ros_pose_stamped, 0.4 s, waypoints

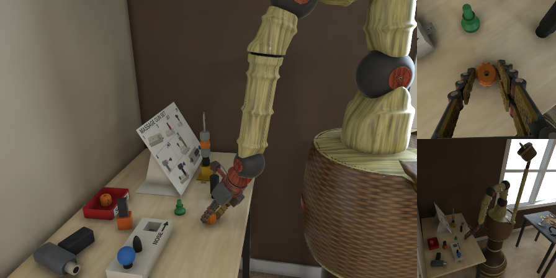R 484 -10 792, 45 -32 -83, -58 -82 1, 40. Base. Camera 340 821 1370, 16 -92 -35, -99 -15 -4
pose: {position: {x: 0.4837, y: -0.0103, z: 0.7916}, orientation: {x: 0.913, y: -0.288, z: 0.274, w: 0.091}}
gripper: {position: 0.0401}
base: {forward: 0.0000, left: 0.0000, turn_left: 0.000}

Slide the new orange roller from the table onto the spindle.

pose: {position: {x: 0.4840, y: -0.0103, z: 0.7917}, orientation: {x: 0.914, y: -0.284, z: 0.276, w: 0.088}}
gripper: {position: 0.0002}
base: {forward: 0.0005, left: -0.0003, turn_left: 0.000}
